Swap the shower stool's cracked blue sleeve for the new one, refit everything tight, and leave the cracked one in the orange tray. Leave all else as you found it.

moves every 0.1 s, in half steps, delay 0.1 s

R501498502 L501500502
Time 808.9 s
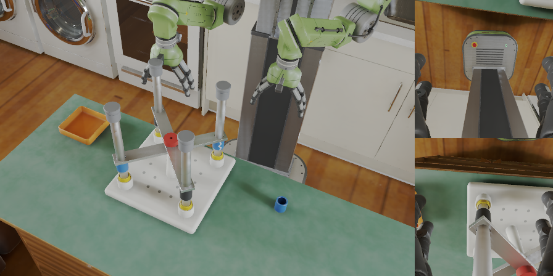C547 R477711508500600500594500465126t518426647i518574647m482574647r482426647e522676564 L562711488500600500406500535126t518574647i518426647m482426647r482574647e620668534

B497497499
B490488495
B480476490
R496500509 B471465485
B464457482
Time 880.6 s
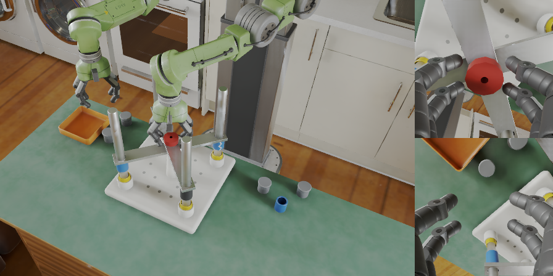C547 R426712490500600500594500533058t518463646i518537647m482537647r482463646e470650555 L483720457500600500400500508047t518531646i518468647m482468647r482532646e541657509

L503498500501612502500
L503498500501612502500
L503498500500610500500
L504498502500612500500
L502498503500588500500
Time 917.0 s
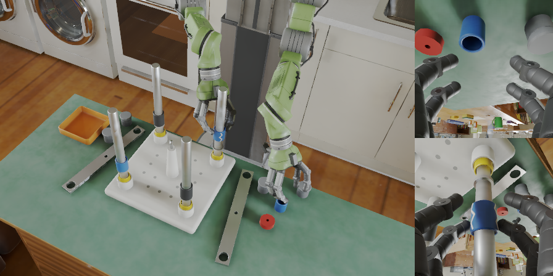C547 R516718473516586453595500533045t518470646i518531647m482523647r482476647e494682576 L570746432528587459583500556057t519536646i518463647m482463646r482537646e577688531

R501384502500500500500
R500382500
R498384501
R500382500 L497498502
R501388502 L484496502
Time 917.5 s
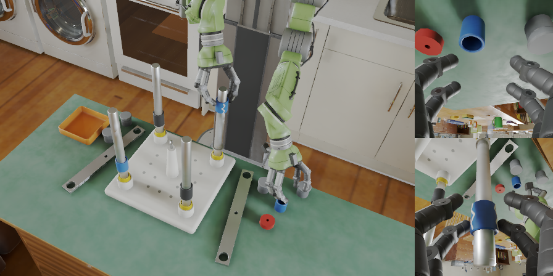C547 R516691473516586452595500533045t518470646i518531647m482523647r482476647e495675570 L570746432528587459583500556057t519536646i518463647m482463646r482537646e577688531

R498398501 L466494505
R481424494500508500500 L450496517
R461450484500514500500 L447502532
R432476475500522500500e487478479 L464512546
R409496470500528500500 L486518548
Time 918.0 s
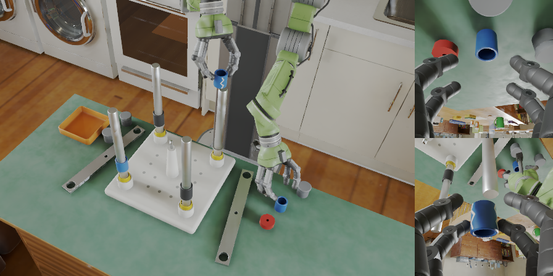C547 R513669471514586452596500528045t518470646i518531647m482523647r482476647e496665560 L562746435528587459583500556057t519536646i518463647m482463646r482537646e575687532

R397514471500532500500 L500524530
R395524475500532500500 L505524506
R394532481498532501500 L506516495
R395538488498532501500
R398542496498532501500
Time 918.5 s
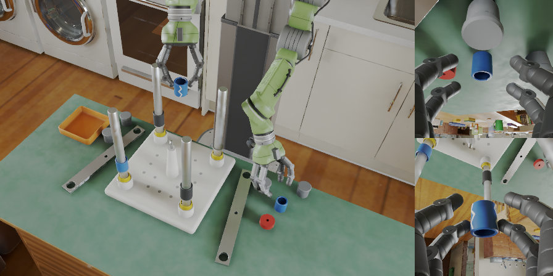C547 R487673464501587450600499502045t518470646i518531647m482523647r482476647e490665557 L561751440528587459583500556057t519536646i518463647m482463646r482537646e576688535

R397544501501532502500
R400546509500532503500 L500498503
R402550512498532501500
R407554519498532501500 L500498500499500498500
R408556523500534500500
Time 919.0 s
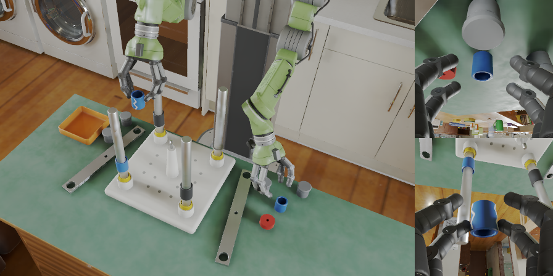C547 R460685464487587451597500474045t518469646i518531647m482523647r482476647e485671559 L561751440527587459583500556057t519536646i518463647m482463646r482537646e577688535

R410560529501532502500
R412562535500532503500
R416562542500532503500
R422562545500532500500
R422564550500534500500
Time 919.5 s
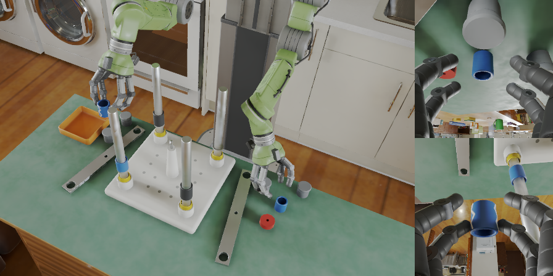C547 R436700472474587457585500448045t518469646i518531647m482523647r482476647e481677564 L561751440528586458583500556057t519536646i518463647m482463646r482537646e576688535

R425566553498534501500
R430566557500532503500
R435568560501532502500
R440568564501532502500
R444570566500532500500
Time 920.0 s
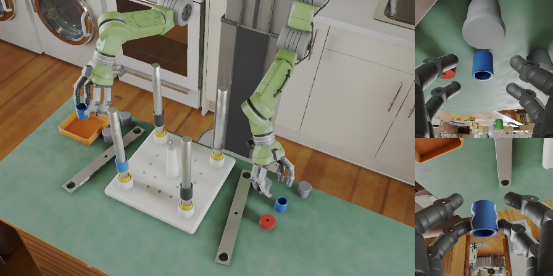C547 R417718485463587466567500426045t518469646i518531647m482523647r482476647e481682570 L561751440528586458583500556057t519536646i518463647m482463646r482537646e576688535

R448570568500532500500
R452572570501532502500
R459576570501532502500
R466576565500532503500 L501500502
R478562544498524501500
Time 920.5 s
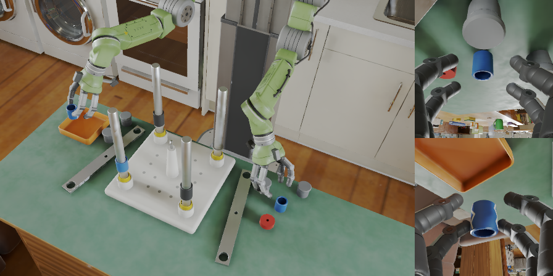C547 R403737503455587478544500410045t518469646i518531647m482523647r482476647e481686575 L561751440528586458583500556057t519536646i518463647m482463646r482537646e576688535

R491548524500514500500
R499524508
R502508503501502502500
R503498500
hold
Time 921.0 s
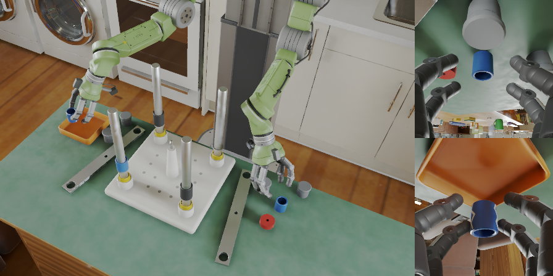C547 R400747509453587484532500405045t518469646i518531647m482523647r482476647e482687576 L560751440528586458583500556057t519536646i518463647m482463646r482537646e576688535

hold
hold
L503508498t500495500i500505500m500505500r500495500
L507520492
L512532486i500505500
L514540482500500503500t500497500i500505499m500504500r500496500
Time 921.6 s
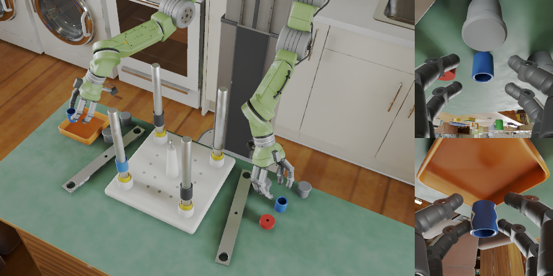C547 R400747509452586484532500405045t518469646i518531647m482523647r482476647e482687576 L561754439528586458583500556050t519532646i518467647m482467646r482533646e576689534

L513536483t500491498i500513497m500513498r500488498
L511526487t500498500i500504500m500504500r500497500
L506512495t500502501i500498501m500498501r500502501
Lm500494501
hold
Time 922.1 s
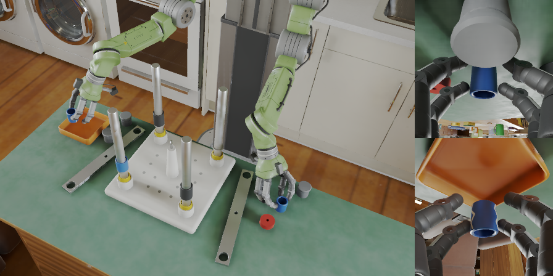C547 R400747509452586484532500405045t518469646i518531647m482523647r482476647e482687576 L564761435527587458583501556039t519529646i518473646m482473646r482528646e575689531

Li500498500r500501500
Lm500507500r500493500
Lm500507500
Lm500507500r500493500
hold
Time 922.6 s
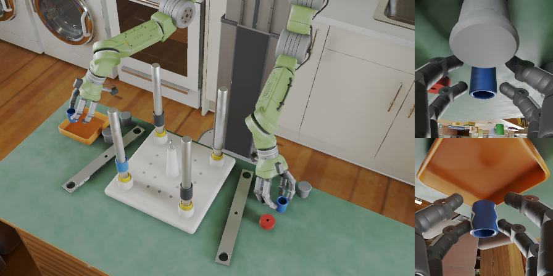C547 R400747509452586484532500405045t518469646i518531647m482523647r482476647e482687576 L564761435527587458583501556046t519531647i518469647m482475647r482525647e575689531

hold
Lm500503500r500497500
Lm500504500r500495499
Lm500505499r500494498
Lm500506499r500493498
Lm500507498
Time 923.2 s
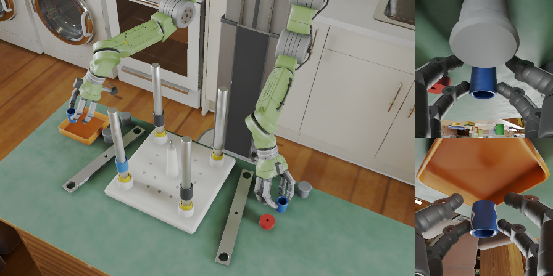C547 R400747509452586484532500405045t518469646i518531647m482523647r482476647e482687576 L564761435527587458583501556046t519531647i518469647m482476647r482523647e575689531

Lr500494498
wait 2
L500480500502500499500
L500460500
L497442500499502498500
L493434500499506498500
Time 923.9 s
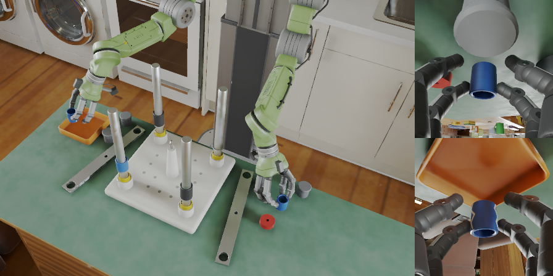C547 R400747509452586484532500405045t518469646i518531647m482523647r482476647e482687576 L563756435528587459583500555046t519531647i518469647m482477647r482523646e576688532

L474424495500512500500
L454414492500520500500
L442408493500524500500
L439404498502526499500
L441402504502528499500
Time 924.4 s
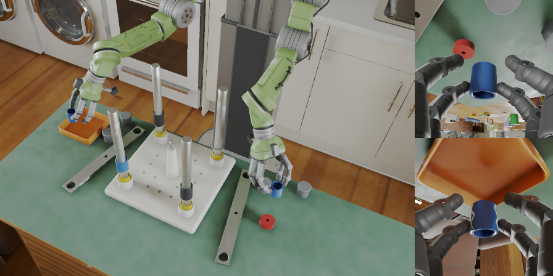C547 R400747509452586484532500405045t518469646i518531647m482523647r482476647e482687576 L555737434522586455590500544046t519531647i518469647m482477647r482523646e575686531

L442400508500528500500
L445400516500528500500
L445400520501530502500
L449398525501530502500
L451400531500530500500
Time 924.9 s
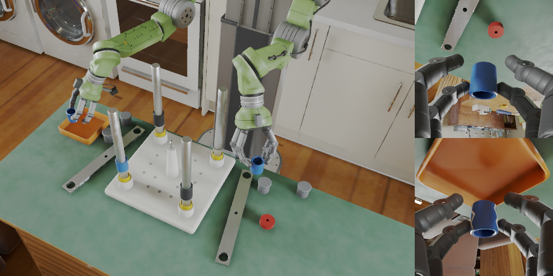C547 R400747509452586484532500405045t518469646i518531647m482523647r482476647e482687576 L539712436510587451598500520046t519531647i518469647m482477647r482523646e572682529

L455402540500530500500
L459404545500530500500
L462404553500530500500
L465406558502532499500
L470410567503532500500
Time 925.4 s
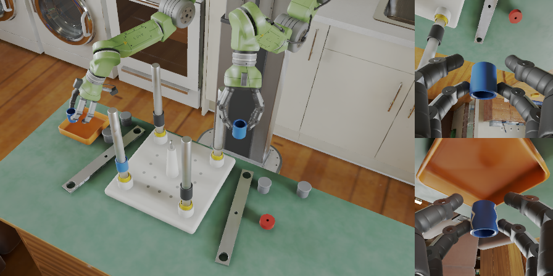C547 R400747509452586484532500405045t518469646i518531647m482523647r482476647e482687576 L527687446497586449600500493046t519531647i518469647m482477647r482523646e569675529

L475416573501532502500
L480426584500532500500
L487442587502530499500
L494474576502526499500
L500506557500520500500
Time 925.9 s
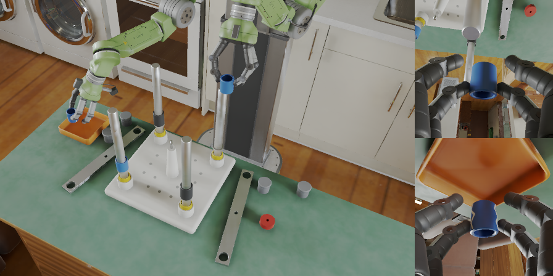C547 R400747509452586484532500405045t518469646i518531647m482523647r482476647e482687576 L520666468482586453593500463046t519531647i518469647m482477647r482523646e572665536

L501530532500512500500
L501538512502506499500
L501528502
hold
L504500502501500502500
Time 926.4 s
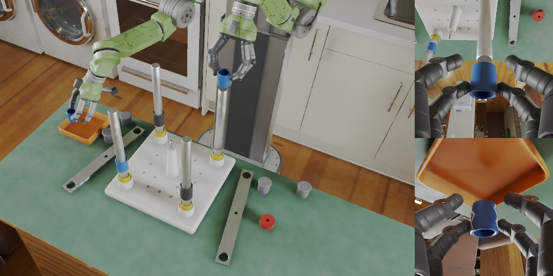C547 R400747509452586484532500405045t518469646i518531647m482523647r482476647e482687576 L520672473479587455590499456046t519531647i518469647m482477647r482523646e576670539

hold
hold
L501498502
hold
R501508502 L500502500
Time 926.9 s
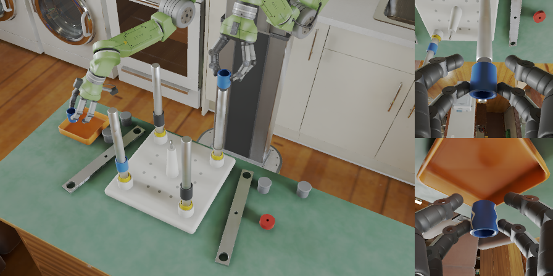C547 R400747509452586484532500405045t518469646i518531647m482523647r482476647e482687576 L520672474478587455590500456046t519531647i518469647m482477647r482523646e576670539

R501524502 L502510499
R501540502 L502516499
R504548502 L501520502
R504544502 L502520503
R502536503 L502522503
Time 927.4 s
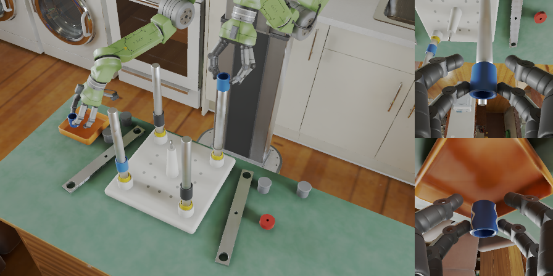C547 R400755509452587484532500405045t518469646i518531647m482523647r482476647e481688575 L520675473478587456590500456046t519531647i518469647m482477647r482523646e576672540

R501520502497500500500 L501518502
hold
hold
R501500502
hold
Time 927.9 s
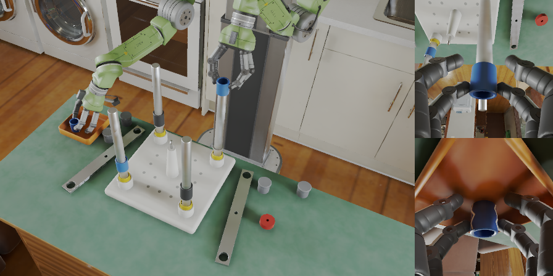C547 R400760509453586483532499405045t518469646i518531647m482523647r482476647e481689575 L519678473478587455590500456046t519531647i518469647m482477647r482523646e577674541

hold
hold
L504500502
hold
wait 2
Rm500500499r500501500 L501518502499500498500
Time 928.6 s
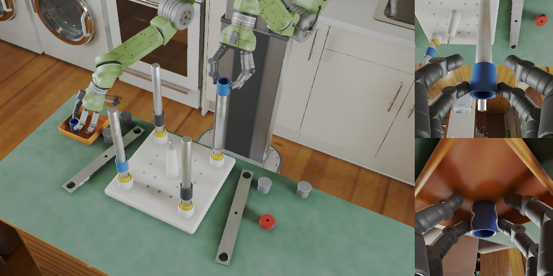C547 R400760509453586483532499405045t518469646i518531647m482523647r482476647e481689575 L520679473478587455590500456046t519531647i518469647m482477647r482523646e577674541

R501498502503500500500m500499500r500501500 L501540502
R501496502t500499500i500501500m500501500r500499500 L501566502
Rt500498500i500502500m500501500r500498500 L503582500e530530527
R500494500t500497500i500503500m500502500r500497500 L503594500
Rt500496500i500504500m500503500r500497500 L502596503
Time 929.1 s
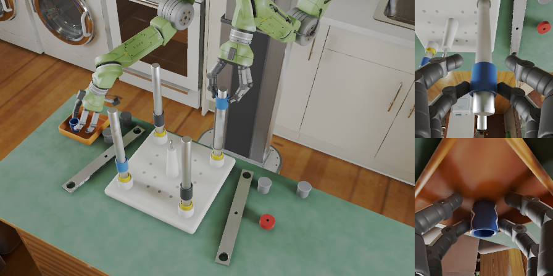C547 R400760509453587484532501405047t518468646i518532647m482525647r482475647e481689575 L520693473479587455590499456046t519531647i518469647m482477647r482523646e581679544

R501494502t500493500i500507500m500511500r500489500 L502594503
R501492502t500495500i500505500m500511499 L501594502
R500476500t500498500i500502500 L501594502
R502458499e502488503 L501594502
R503442498500496497500 L502586503
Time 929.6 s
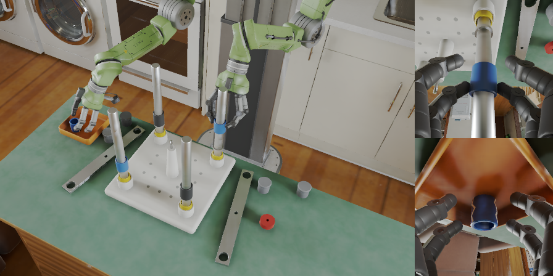C547 R400756509452587484532501405059t518462646i518537647m482536647r482464647e481689575 L520718473479587455590499456046t519531647i518469647m482477647r482523646e587685550

R508434491502490493500 L504578502
R525440467507480482500 L502558503
R545456440511470474500 L501538502
R560478419516462471500 L501518502
R566498411519458469500
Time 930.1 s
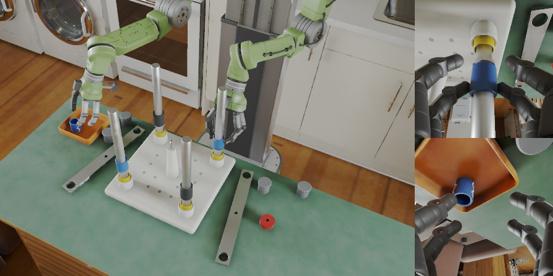C547 R407743501467593483547500412059t518463646i518537647m482537646r482464647e478684572 L520734473479587455590499456046t519531647i518469647m482477647r482523646e590687552

R567514409522458469500
R566530411523458471500
R560544423524462475500
R551550440522466479500
R532544466512478486500
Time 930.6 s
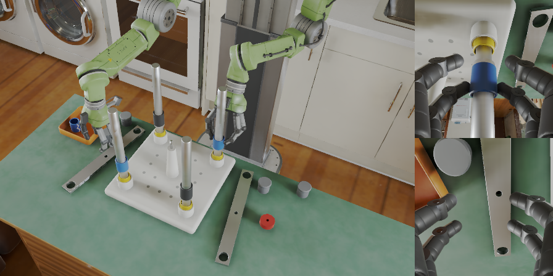C547 R425752478497600498577501436059t518463646i518537647m482537646r482464647e466672544 L520734473479587455590499456046t519531647i518469647m482477647r482523646e590687553

R513532488505490494500
R503518500
R501504502499498498500
hold
hold
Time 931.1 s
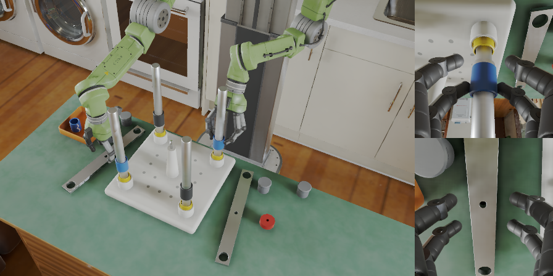C547 R427757476500600500580500441059t518463646i518537647m482537646r482464647e464669539 L520734473479587455590499456046t519531647i518469647m482477647r482523646e591687553

Lm500501500r500499500
L503498500501500502500m500501500r500499500
Lm500499500r500500499
L502496503t500501500i500499500r500501500
Lt500503500i500497500m500498500r500502500
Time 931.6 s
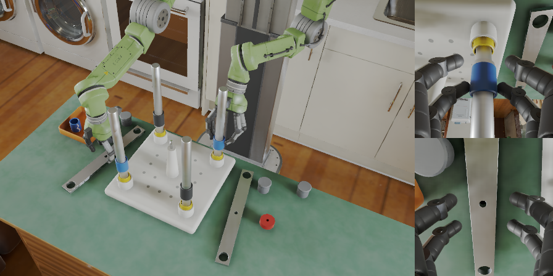C547 R427757476500600500580500441059t518463646i518537647m482537646r482464647e464669539 L520734473478587456590500456046t519531647i518469647m482476647r482524646e591687553

L501496502t500504500i500496500m500498500r500502500
L501494502t500505500i500495500m500495500r500505500
L502492503t500506500i500494500m500488500r500511500
L507480512t500503500i500496500
L511462522i500499500
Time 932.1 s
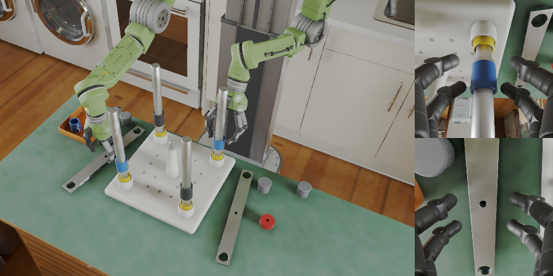C547 R427757476500600500580500441059t518463646i518537647m482537646r482464647e464669539 L520733474478587456590500456058t519538647i518463647m482468647r482532647e591687553

L518436534503498498500t500499500
L526416545509496496500
L536408553515494494500
L546416553518492491500
L556442539517492493500
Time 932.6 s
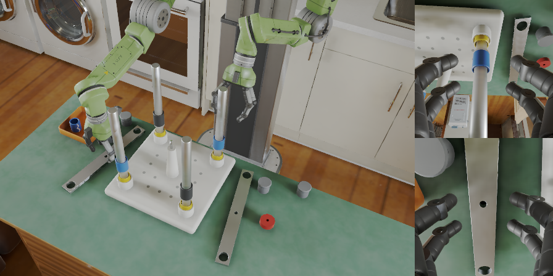C547 R427757476500600500580500441059t518463646i518537647m482537646r482464647e464669539 L527714484482590461591501459058t519537647i518463647m482463647r482536647e594684555

L559476519515494494500
L557516486514494492500
L548546454514494492500
L534564428515494494500
L519572414517494493500
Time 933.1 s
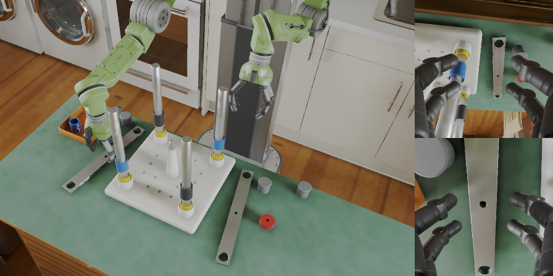C547 R427757476500600500580500441059t518463646i518537647m482537646r482464647e464669539 L540715482489596473593500464058t519537647i518463647m482463647r482536647e592681558

L507570408515494494500
L499566404514494495500
L492562404512494493500
L487560405511494494500
L483558403511494494500
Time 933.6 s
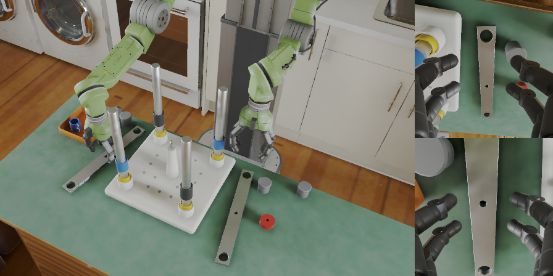C547 R427757476500600500580500441059t518463646i518537647m482537646r482464647e464669539 L541733458495599486595500468058t519537647i518463647m482463647r482536647e578684538

L479556401510494497500
L477554401510496497500
L473554403509496496500
L474552410508496497500
L473548423506496498500
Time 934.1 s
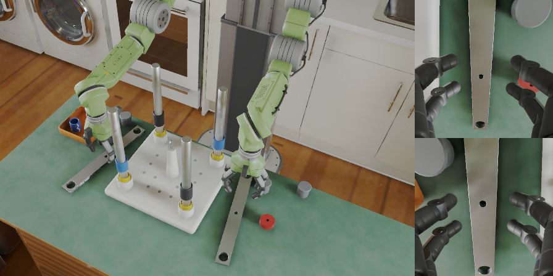C547 R427757476500600500580500441059t518463646i518537647m482537646r482464647e464669539 L535748433500600497596500473058t519537647i518463647m482463647r482536647e566680509

L483542453
L490532480500500500500
L497520500
hold
hold
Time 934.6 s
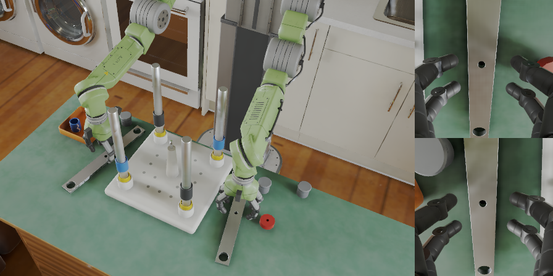C547 R427757476500600500580500441059t518463646i518537647m482537646r482464647e464670539 L532757424500600501596500474058t519537647i518463647m482463647r482536647e560671492

hold
hold
hold
L500498503
L500496503
